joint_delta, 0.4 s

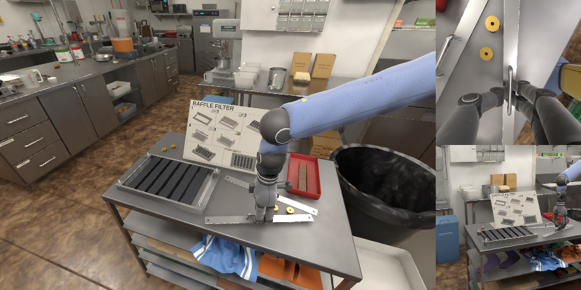R joints 114 46 -123 138 -68 1 6, 519 -225 40, -1 0 -100, -99 15 1, 0, tips 0 -5 174, 15 4 176, -15 4 176. Torso joints 652. Head -9 35. Camera 143 -20 634, 80 -12 -58, -15 -99 0

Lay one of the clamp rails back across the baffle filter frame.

R536491523500488553519501t500516491i500486493m500486493 T501
